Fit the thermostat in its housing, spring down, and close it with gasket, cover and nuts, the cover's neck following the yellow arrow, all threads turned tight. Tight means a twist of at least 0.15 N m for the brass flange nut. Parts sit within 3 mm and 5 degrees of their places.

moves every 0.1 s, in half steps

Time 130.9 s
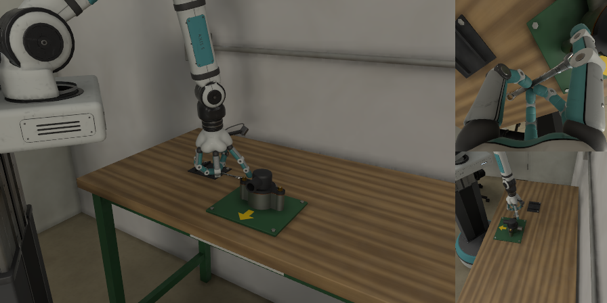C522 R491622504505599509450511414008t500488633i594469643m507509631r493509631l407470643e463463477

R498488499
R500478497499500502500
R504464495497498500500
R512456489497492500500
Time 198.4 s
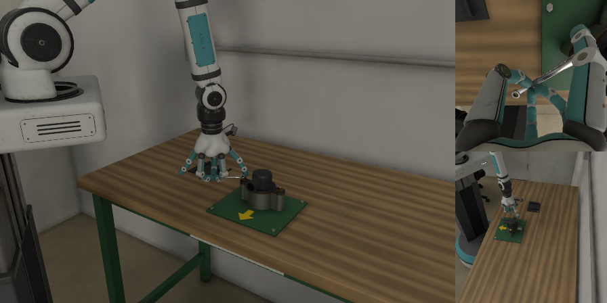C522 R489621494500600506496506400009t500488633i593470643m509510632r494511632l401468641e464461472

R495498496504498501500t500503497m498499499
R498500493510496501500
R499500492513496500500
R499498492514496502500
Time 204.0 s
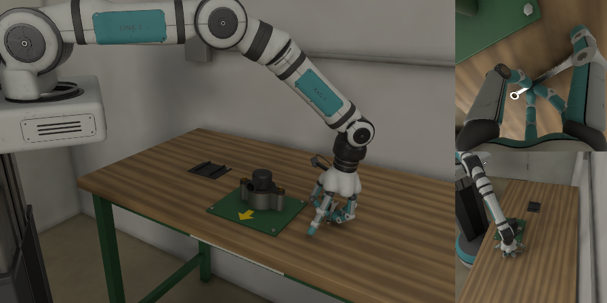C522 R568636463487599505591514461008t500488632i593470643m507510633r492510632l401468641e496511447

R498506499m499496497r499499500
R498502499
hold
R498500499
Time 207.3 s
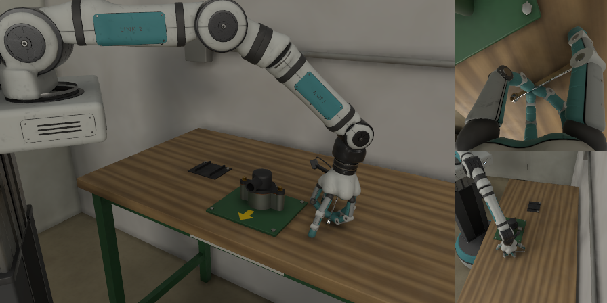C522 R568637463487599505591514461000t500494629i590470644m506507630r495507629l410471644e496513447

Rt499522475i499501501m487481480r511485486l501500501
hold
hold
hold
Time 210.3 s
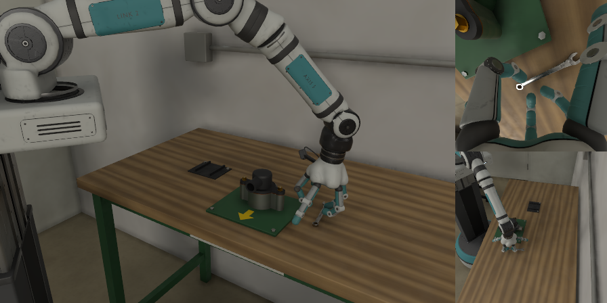C522 R560631466487599505591514461033t500475633i612464629m514520633r486520632l387463629e494500449

hold
hold
hold
R498484499500500497500t500497500m502503500r498503500
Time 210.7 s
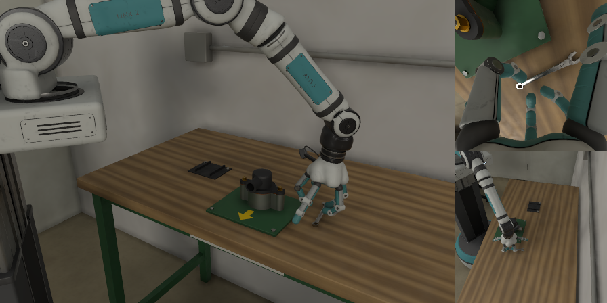C522 R560631466487599505591514461033t500475633i612464629m514520633r486520632l387463629e494500449

R498464499498500493500t500493500m504506500r496506500
R497434497496500492500t500492501m505506501r495506501
R496412499498500493500
R498400499498500493500
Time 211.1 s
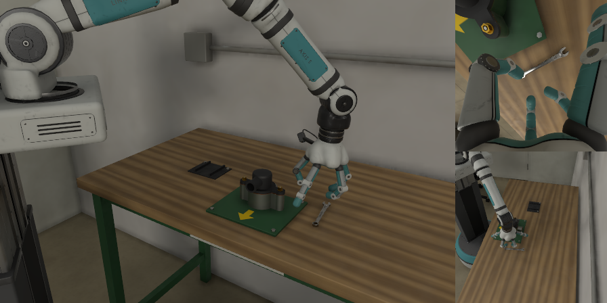C522 R560616466493600504592508461049t500467634i612464629m519526633r481526633l387463629e490487449

R498400499497500495500
R497410497497500495500
R497428497497500495500
R498452499497500495500
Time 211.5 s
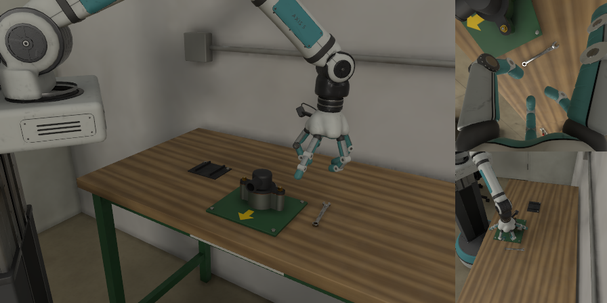C522 R560598466498600501592503461050t500467634i612464629m519526634r480526633l387463629e483473449

R497470500497500495500
R498484499498500496500
hold
hold
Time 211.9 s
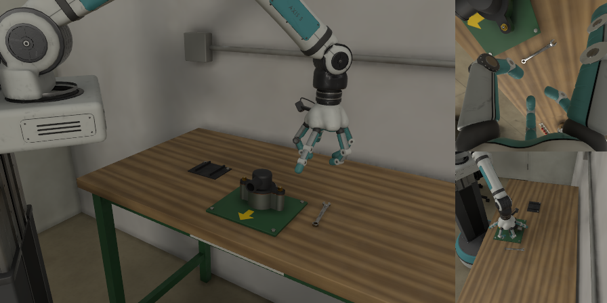C522 R560596466500600500592500461050t500467634i612464629m519526634r480526633l387463629e481470449

hold
hold
hold
hold
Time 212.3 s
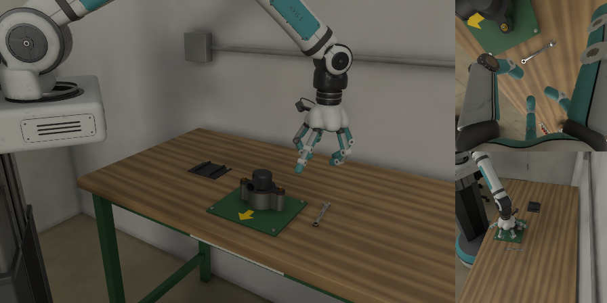C522 R560596466500600500592500461050t500467634i612464629m519526634r480526633l387463629e481470449

hold
hold
hold
hold
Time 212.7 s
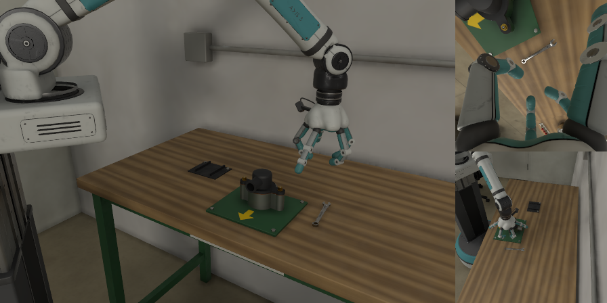C522 R560596466500600500592500461050t500467634i612464629m519526634r480526633l387463629e481470449

done
